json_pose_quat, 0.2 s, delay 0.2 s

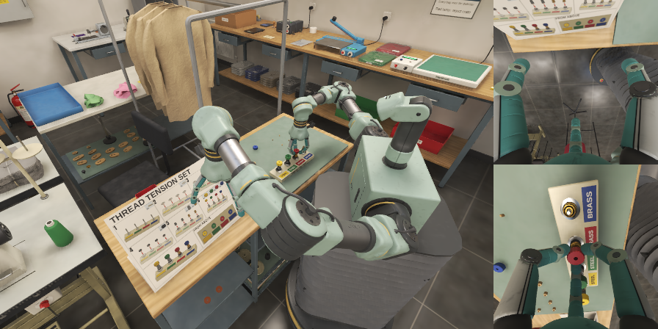R 323 -341 890, 0 0 -100, -35 94 0, 21, tips 0 -18 146, 16 8 146, -16 10 146. L 503 214 1125, 0 0 -100, -9 -100 0, 142, tips 0 82 147, 71 -41 147, -71 -41 147. Base. Camera 306 666 1664, 20 -73 -66, -97 -24 -3
{"right": {"position": [0.323, -0.341, 0.890], "rotation": [0.000, 0.176, -0.984, -0.001], "gripper": 0.021, "thumb": [0.000, -0.018, 0.146], "index": [0.016, 0.008, 0.146], "middle": [-0.016, 0.010, 0.146]}, "left": {"position": [0.503, 0.214, 1.125], "rotation": [0.000, -0.999, 0.046, 0.001], "gripper": 0.142, "thumb": [0.000, 0.082, 0.147], "index": [0.071, -0.041, 0.147], "middle": [-0.071, -0.041, 0.147]}, "base": [0.000, 0.000, 0.000]}

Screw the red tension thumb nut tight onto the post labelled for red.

{"right": {"position": [0.324, -0.341, 0.891], "rotation": [0.000, -0.071, -0.998, -0.002], "gripper": 0.006, "thumb": [0.000, -0.005, 0.139], "index": [-0.005, 0.002, 0.135], "middle": [0.003, -0.005, 0.134]}, "left": {"rotation": [0.000, -0.999, 0.046, 0.000]}}
